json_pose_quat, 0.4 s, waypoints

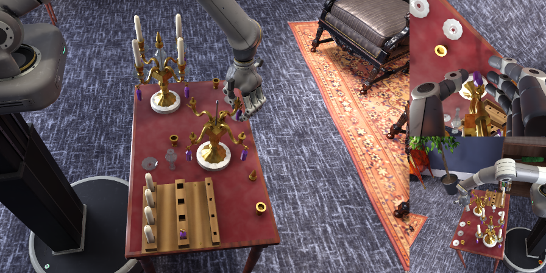R 692 13 154, 6 -8 -99, 58 -81 10, 34, tips 0 -30 176, 30 28 178, 0 27 178, -30 27 178. Base. Camera 421 -699 917, 12 62 -78, 98 -17 2
{"arm": {"position": [0.692, 0.013, 0.154], "rotation": [0.047, 0.951, 0.305, 0.018], "gripper": 0.034, "thumb": [0.000, -0.030, 0.176], "index": [0.030, 0.028, 0.178], "middle": [0.000, 0.027, 0.178], "ring": [-0.030, 0.027, 0.178]}, "base": [0.000, 0.000, 0.000]}

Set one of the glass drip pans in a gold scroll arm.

{"arm": {"position": [0.727, 0.045, 0.147], "rotation": [0.045, 0.950, 0.307, 0.016], "gripper": 0.068, "thumb": [0.000, -0.047, 0.176], "index": [0.030, 0.045, 0.178], "middle": [0.000, 0.045, 0.178], "ring": [-0.030, 0.045, 0.178]}}
